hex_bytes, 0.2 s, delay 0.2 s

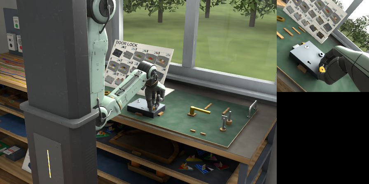R 80 670 1490, 0 100 0, 45 0 89, 16, tips 19 37 148, 31 72 149, 8 71 149, -13 48 74. Base. Camera 735, 0 37 93, 100 -1 0

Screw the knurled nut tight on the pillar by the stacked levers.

80D8067FF7F97E6AD8FD98008008008008008008008008007FF80A7E8800800800
